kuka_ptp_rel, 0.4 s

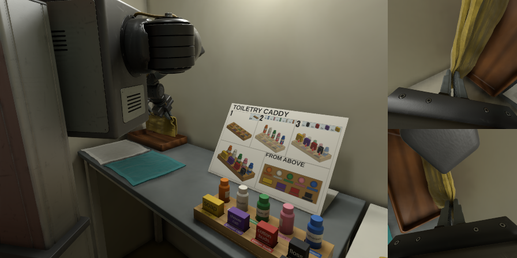R joints 96 -2 -120 73 -59 -30 -76, 711 -54 960, 69 -11 -72, 62 -42 66, 7. L joints 93 5 -123 56 -33 -13 30, 806 95 960, 69 -11 -72, -62 42 -66, 7. Torso joints 775. Camera -442 -410 1219, 95 18 -27, 19 -98 -1

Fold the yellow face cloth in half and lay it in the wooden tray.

R: PTP_REL {A1 -2.57, A2 -1.29, A3 -4.07, A4 -6.21, A5 6.34, A6 -2.93, A7 -5.22}
R: GRIP(6.4)
L: PTP_REL {A1 -5.06, A2 -3.60, A3 -0.48, A4 -11.62, A5 6.63, A6 1.67, A7 -3.35}
L: GRIP(5.5)
